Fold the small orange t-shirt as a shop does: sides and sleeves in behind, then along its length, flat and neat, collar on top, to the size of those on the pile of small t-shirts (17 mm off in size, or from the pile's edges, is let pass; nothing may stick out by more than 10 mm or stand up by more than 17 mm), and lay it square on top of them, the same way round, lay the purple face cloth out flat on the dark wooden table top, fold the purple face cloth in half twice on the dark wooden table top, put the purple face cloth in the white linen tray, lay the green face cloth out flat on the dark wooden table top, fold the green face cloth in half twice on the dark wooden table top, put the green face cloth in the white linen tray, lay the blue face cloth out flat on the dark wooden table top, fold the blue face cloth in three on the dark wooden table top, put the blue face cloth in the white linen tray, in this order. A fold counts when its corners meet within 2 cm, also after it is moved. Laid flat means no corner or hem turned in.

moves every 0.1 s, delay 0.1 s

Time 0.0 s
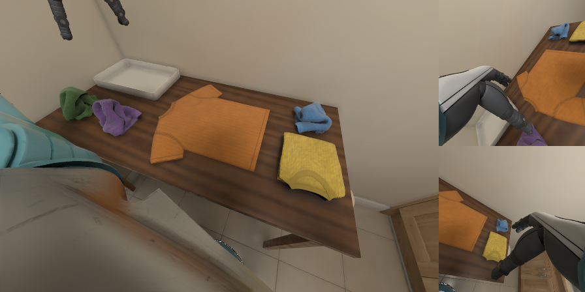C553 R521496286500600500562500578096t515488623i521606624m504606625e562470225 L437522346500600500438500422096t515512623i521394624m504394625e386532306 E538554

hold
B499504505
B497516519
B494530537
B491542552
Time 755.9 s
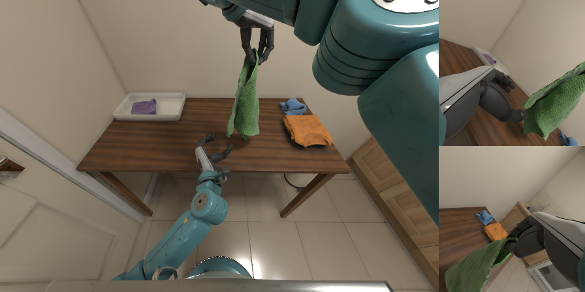C548 R527537367514598511592483535000t516542623i521556625m504555624e540508296 L501590335558514581581500442057t515490624i521417625m504417626e445612237 E500549

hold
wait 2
L504501503t500497500i500502500m500502500
L507503507t500496500e502499512
L511504511t500489499i500506499m500504499e501498520
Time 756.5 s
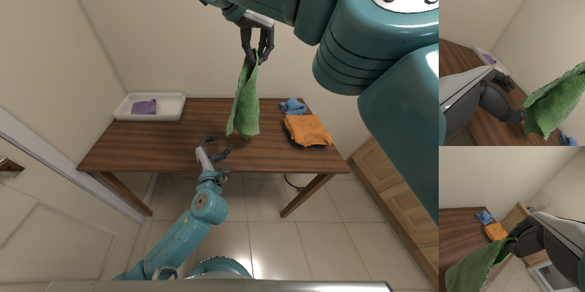C548 R527537367514598511592483535000t516542623i521556625m504555624e540508296 L503591335558514581581500442055t515488624i521418625m504418626e446612238 E500549

L512505514t500496500i500502500m500502500e503496521
L511504516t500502500i500499500m499500500e503495522
R500500500 L508503518m500499500e500494524
L505502519i500499500e500494523
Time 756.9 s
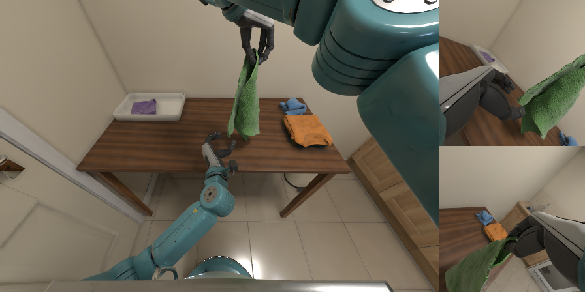C548 R527537367514598511592483535000t516542623i521556625m504555624e540508296 L507592341558514581581500442049t515484624i521420625m504420625e446610248 E500549

L504501520e500494523
L503500517e499494521
L501500512e497494516
L500500506e498496509
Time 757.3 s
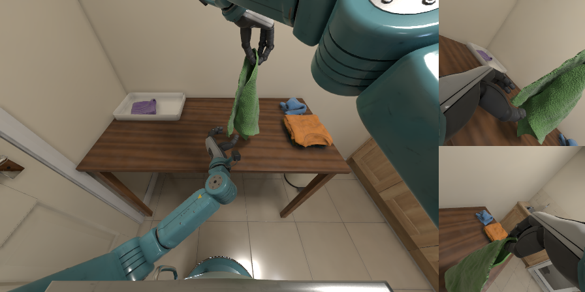C548 R527537367514598511592483535000t516542623i521556625m504555624e540508295 L509593349557514581581500442052t515486624i521420625m504420625e446608256 E500549

Le500499503
hold
L500500500
L500500500500499500500
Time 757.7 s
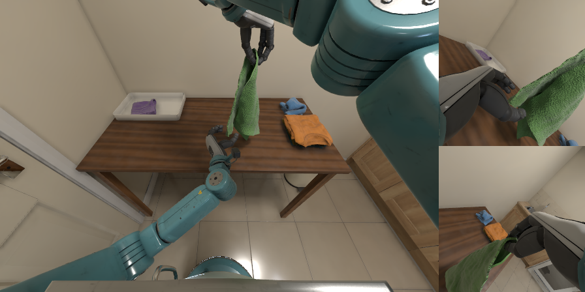C548 R527537367514598511592483535000t516542623i521556625m504555624e540508296 L509593350558514581581500442052t515486624i521420625m504420625e446607257 E500549

hold
L500500500
hold
Lt500498500i500501500
Lt500493500i500504500m500502500
Lt500498500i500502500
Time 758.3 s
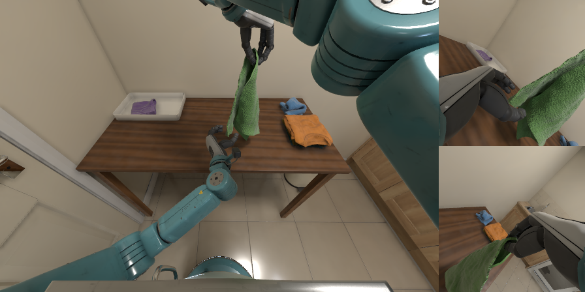C548 R527537367514598511592483535000t516542623i521556625m504555624e540508296 L509593350557514581582500443051t515486624i521420625m504420625e446607257 E500549

Lt500495500i500503500
Lt500491499i500506500m500504500
Lt500498500i500504500m500504500
Lt500496500i500504500
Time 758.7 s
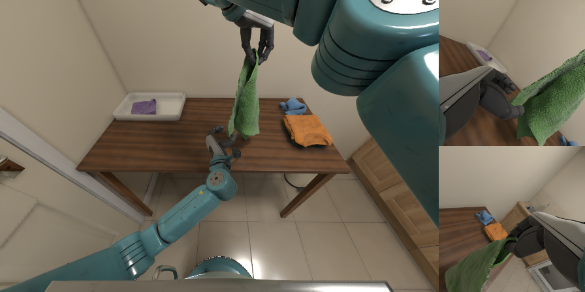C548 R527537367514598511592483535000t516542623i521556625m504555624e540508296 L509593350557514581582500443038t515478624i521426625m504424625e446607256 E500549

Lt500503501i500499500
Lt500501500i500501500
Lt500495499i500504499m500502499
Lt500498500i500502500m500502500
Lt500498500i500501500m500501500
Lt500492499i500505500m500503500
Lt500501500i500499500m500499500
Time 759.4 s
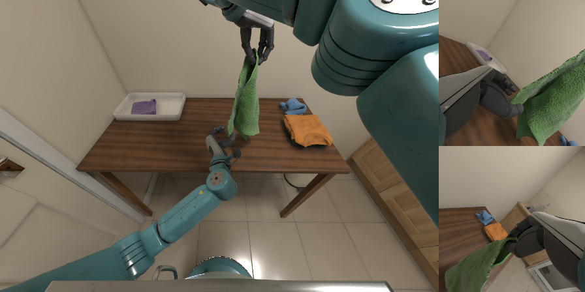C548 R527537367514598511592483535000t516542623i521556625m504555624e540508296 L509593350557514581582500443033t515476624i521429625m504427625e446607256 E500549

Lt500497500i500502500m500501500
Lt500502501m500501501
Lm500504500
Lm500504500
